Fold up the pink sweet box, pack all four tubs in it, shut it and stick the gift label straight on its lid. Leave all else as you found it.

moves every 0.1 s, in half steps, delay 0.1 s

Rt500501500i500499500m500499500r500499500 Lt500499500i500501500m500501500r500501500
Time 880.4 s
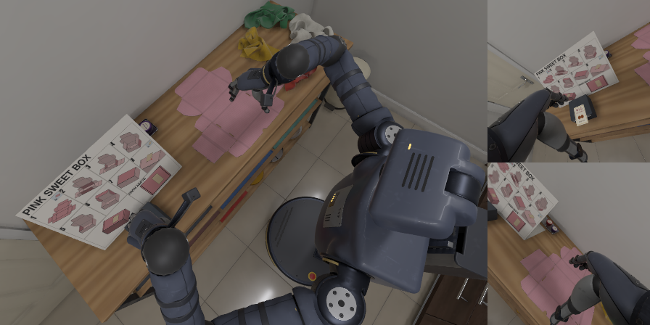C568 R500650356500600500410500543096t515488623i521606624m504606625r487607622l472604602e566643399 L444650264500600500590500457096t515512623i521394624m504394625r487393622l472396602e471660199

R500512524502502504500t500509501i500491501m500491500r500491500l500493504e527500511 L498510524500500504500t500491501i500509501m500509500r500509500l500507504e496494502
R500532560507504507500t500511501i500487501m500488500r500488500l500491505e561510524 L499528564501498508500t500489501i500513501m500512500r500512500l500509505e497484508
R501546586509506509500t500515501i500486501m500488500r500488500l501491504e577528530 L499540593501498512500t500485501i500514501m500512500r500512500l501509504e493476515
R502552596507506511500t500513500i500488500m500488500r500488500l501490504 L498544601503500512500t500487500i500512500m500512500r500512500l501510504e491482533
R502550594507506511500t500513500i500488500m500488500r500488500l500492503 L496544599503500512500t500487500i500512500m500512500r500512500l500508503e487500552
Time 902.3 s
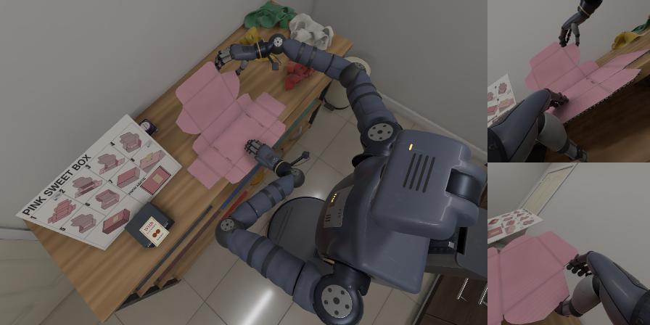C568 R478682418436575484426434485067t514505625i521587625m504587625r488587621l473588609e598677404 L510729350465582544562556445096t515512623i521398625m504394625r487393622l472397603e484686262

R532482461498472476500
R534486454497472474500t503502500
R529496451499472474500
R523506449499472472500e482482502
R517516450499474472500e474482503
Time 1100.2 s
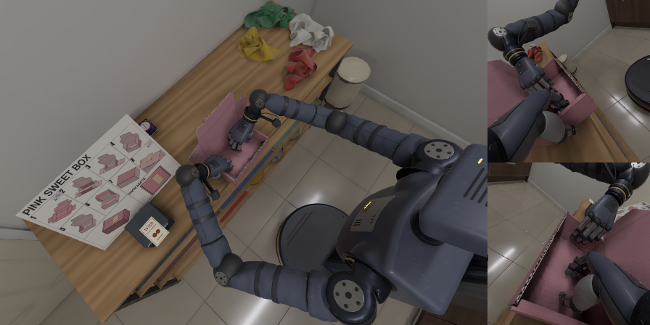C568 R493720354499600500432499426035t514523624i521574625m504573625r488575622l473577610e582693364 L472716320500600501431500428026t515465625i521423625m504425626r487429622l472437610e483689236

Lt500496500
L496504502t500496500
Lt500499500l500498500
Lt501485494i500509499m500504500r500503499l500491499
Lt504470484i499518496m500509498r500505499
L496504502t506460474i499525493m500513496r500507498
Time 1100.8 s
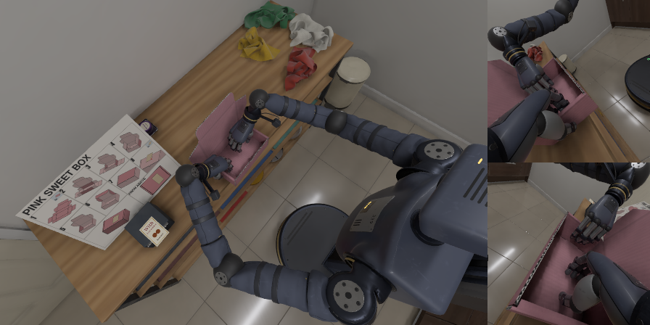C568 R493720354499600500432499426035t514523624i521573625m504573625r488575622l473577610e582693364 L472716319500600500431500428022t516461625i521424625m504425625r487429622l472434610e483689236

Lt505461476
Li500524493r501507498l500503500
Lr501506499
Li500520494m501508498
L503500510500502500500t505467479i499517495m501506499l500503500
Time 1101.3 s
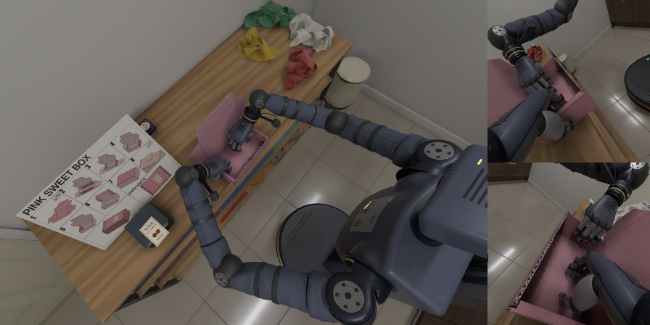C568 R493720354499600500432499426036t514522624i521572625m504573625r488575622l473577610e582693364 L471716318500600500431500428005t516453622i521433623m504433623r488435620l472430609e483690236

hold
Lm500506498r500501500l500501500
Li499518494l500499500
hold
Lt504471481i500517495r499500500
L503494510500498500500t502485492i500508498m500503499r499500500
L503484508500496500500t500501500i500499500m500499500r500499500l500501500
L503466508502492500500t500501500i499498500m500498500r501498500l500499500
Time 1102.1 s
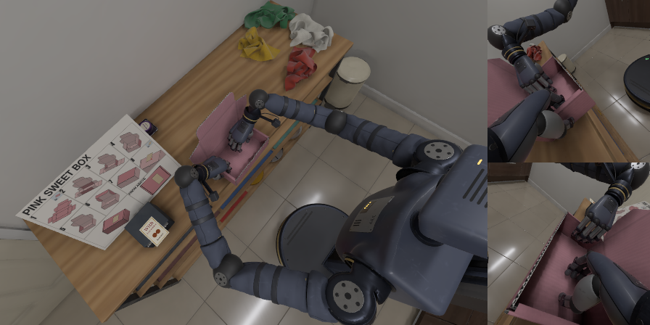C568 R493720354499600500432500426036t514521624i521572625m504573625r488575622l473577610e582693364 L472716318500600500431500428004t516452621i521433624m504434623r487435621l472431609e483689236

L503444508502488500500t500502500i500497500m500497500r501497500l500497500e489476495
L504436504500482500500t500501499i500496500m500496500r500496500l500495500
L502436500500476500500t500500499i500498500m500498500r500498500l500498500
L495460494500480498500i500502500m500502500r500501500l500501500
L487496487t500508501m500503501r500501500
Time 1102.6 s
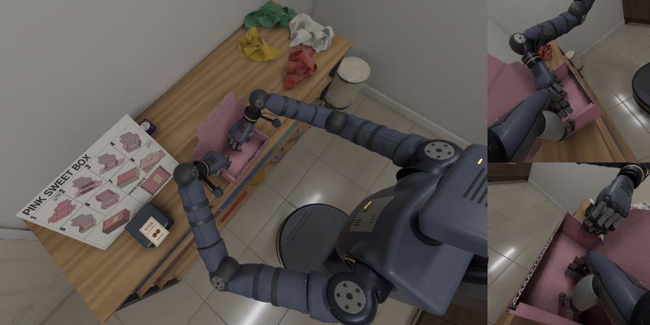C568 R493720354499600500432500426036t514522624i521573625m504573625r488575622l473577610e582693364 L473703319500600500442500419013t516457622i521429624m504430623r488431621l472428609e481685234

L487522487t499514502i500504501r500500501l500501500
L491530495500500500500t499515502i500502501m500500501
L496524502t499511501i500500501m500499501
hold
L494504503m500497502
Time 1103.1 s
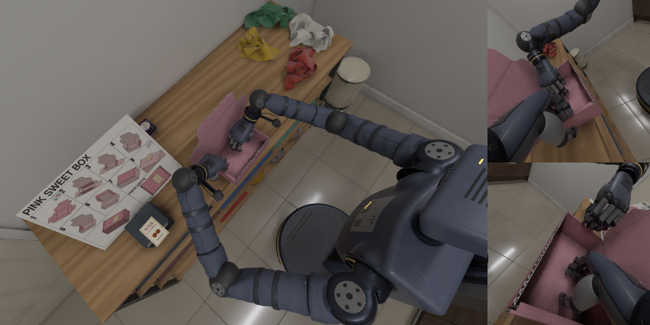C568 R493720354499600500432499427036t514523624i520573625m504573625r488575622l473577610e582693364 L471703316500600501445501416023t515471624i521433625m504434624r488432622l472429609e481686230

L494478501
L496468502m500497502
L498478504m500499500
Lm500501500
hold
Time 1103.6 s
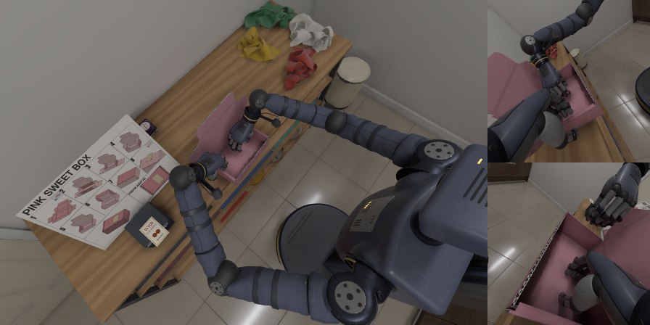C568 R493720354499600500432499426036t514522624i521572625m504573625r488575622l473577610e582693364 L471698316500600500445500416028t515474624i521432625m504431626r488432622l472429609e480683232

Lt500501501m500501500
hold
L493502495t500497501i500505500m500506500r500505500l500505500
L476498460500496498500t501495500
L459494434503492494500t500494500i500505500m500506500r500505500l500505500
L456492444507482485500t500494500i500505500m500506500r500505500l500505500
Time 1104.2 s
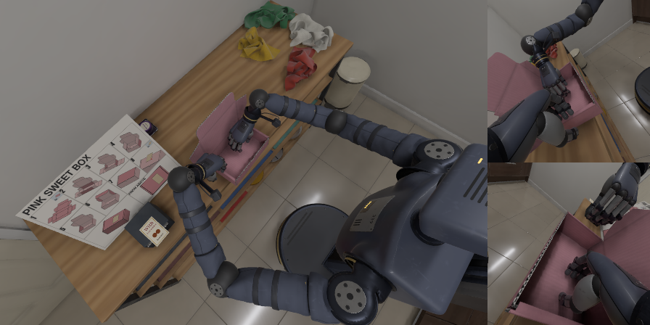C568 R493720354499600500432499426036t514522624i521573625m504573625r488575622l473577610e582693364 L469698313500600500446500416022t515472625i521435625m504436626r488435622l472433609e480683229

L463494470508476479500t500495500i500505500m500506500r500505500l500504500
L471496491508472477500t500495500i500505500r500505500l500505500
L474498499508472477500t500495498i500503499m500502499r500504500l500504500
L476498500508472477500t501485495i500508497m500504498
L476500502508472477500t500495498i500503499m500502499l500502500
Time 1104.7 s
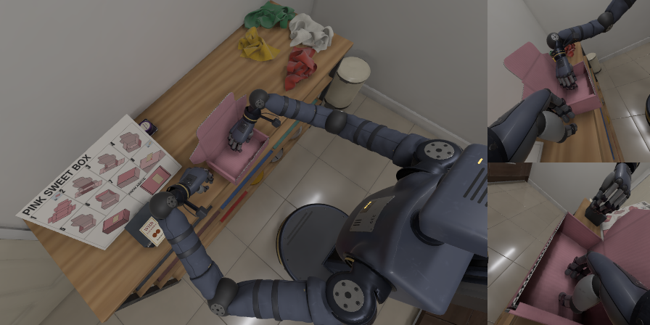C568 R493720354499600500432499426036t514522624i521573625m504573625r488575622l473577610e582693364 L461696304516598510466515407007t515464624i521442625m504443626r488442622l472439609e480685219

L478498504510470477500t501490497i500506499m500503499
L481498506510470477500t502486494i500508497m500504498e506510477
L481498506508472479500t502484493e506508477
L479500506508472479500t500507503i500498501m500497502
L479500506510472477500m500496502
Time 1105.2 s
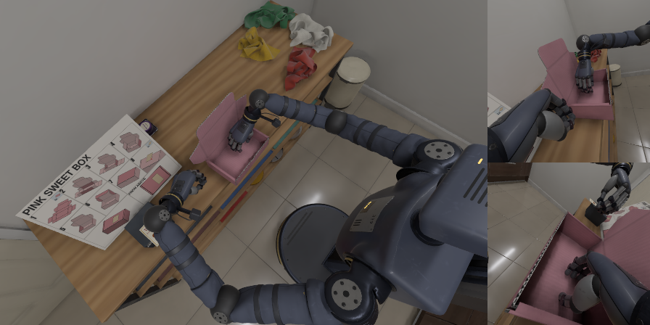C568 R493720354499600500432500426036t514522624i521572625m504573625r488575622l473577610e582693364 L457694305532592524496527404000t515454621i521446624m504448623r488443622l473441609e482688214

L481500506510472477500
L482500506508472479500
L482500506508472479500
L481500506510470477500t500501500
L481500506510470477500
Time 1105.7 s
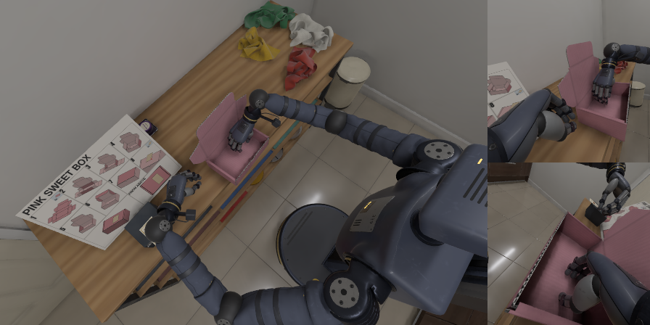C568 R493720354499600500432499426036t514522624i521572625m504573625r488575622l473577610e582693364 L453693306541582541527532409003t515462624i521444625m504444625r488443622l473441609e484692209

L482500506510472477500
L482500506510472479500
L482500506508472479500
L482500506508472477500
L483500508510472477500
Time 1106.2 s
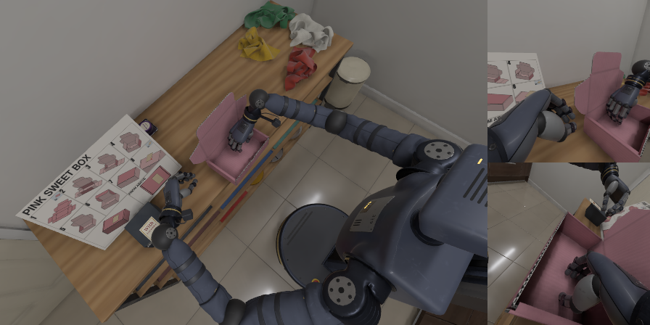C568 R493720354499600500432500426036t514522624i521572625m504573625r488575622l473577610e582693364 L449692308543568559556531423004t515463624i521444625m504444625r488443622l473441609e488695203

L483500508510472477500
L485500508508472477500
L483500508508470479500e506496477
L483502508508470479500
L483500508510472477500
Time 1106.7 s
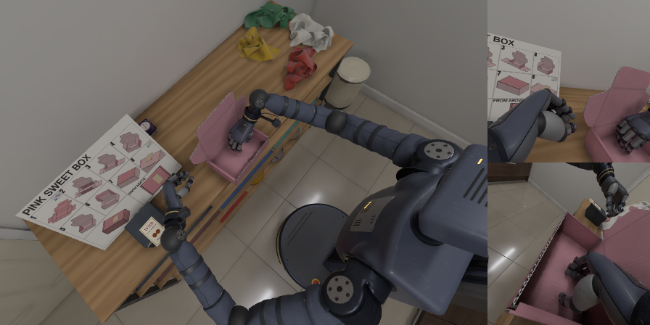C568 R493720354499600500432500426036t514522624i521572625m504573625r488575622l473577610e582693364 L444690310538554575580523444004t515463624i521444625m504444625r488443622l473441609e490697199

L483502510510472477500
L483502514508472477500
L482500516508472477500
L476500525510472479500
L468504545508476481500
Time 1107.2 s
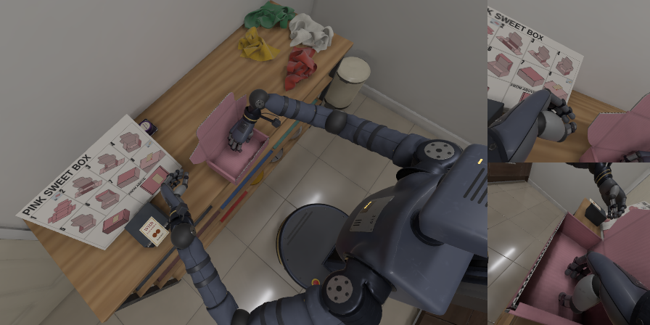C568 R493720354499600500432500426036t514522624i521572625m504573625r488575622l473577610e582693364 L440689312526540588594509468004t515463624i521444625m504444625r488443622l473441609e491698197

L466508564505484485500
L482506564501492494500
L503504554500496498500
L513502549
L518504540
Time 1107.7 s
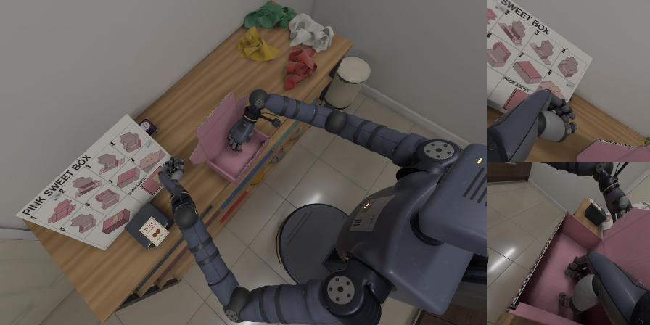C568 R493720354499600500432500426036t514522624i521572625m504573625r488575622l473577610e582693364 L436689325518534592598500480004t515463624i521444625m504444625r488443622l473441609e490703212

L533502507500496500500
L547502471500494500500
L558502460500494500500
L563504469500494500500e526524459
L571506483500494500500
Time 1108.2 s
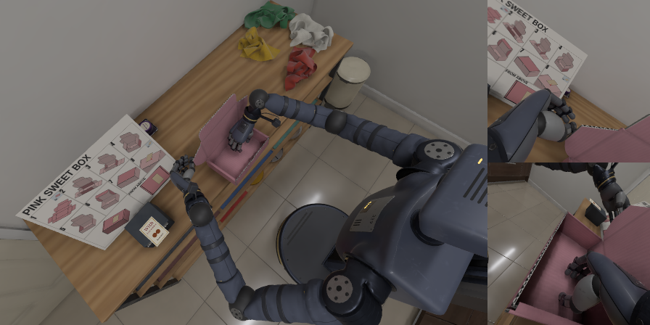C568 R493720354499600500432500426036t514522624i521572625m504573625r488575622l473577610e582693364 L446689324515534593599500484003t515462624i521444625m504444625r488443622l473441609e494708210

L574506494500494500500
L571504509500492498500t500503501
L567502525500492498500
L561498544500492500500t500505501
L550498559498492500500t501507502
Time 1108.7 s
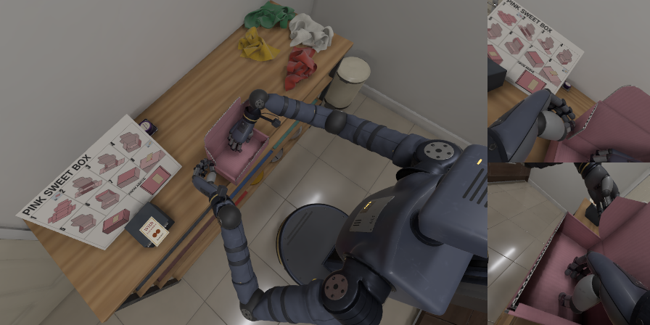C568 R493720354499600500432500426036t514522624i521572625m504573625r488575622l473577610e582693364 L464689323508534594600500492000t514458623i521444625m504444625r488443622l473441609e503717210

L531496571498492500500t501507502e511514583
L510496577t501503501
L488494578500498500500t500499500
L475494569
L480496542
